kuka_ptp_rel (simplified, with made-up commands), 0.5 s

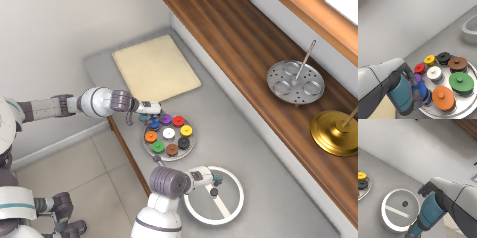R joints 88 58 -39 119 -122 93 -135, 707 -294 271, 0 0 -100, 100 0 0, 119, tips 21 -14 152, 30 130 154, 6 130 155. L joints 58 31 -29 123 20 -95 39, 699 157 75, 7 0 -100, -100 0 -7, 2, tips 24 -41 133, 27 -70 135, 9 -56 78. Torso joints 405. Base. Camera 490 -639 1353, 21 50 -84, 92 -40 0

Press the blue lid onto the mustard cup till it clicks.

L: PTP_REL {A1 -1.87, A2 0.17, A3 -0.45, A4 -0.62, A5 -1.28, A6 2.26, A7 0.12}
L: GRIP(0.5)
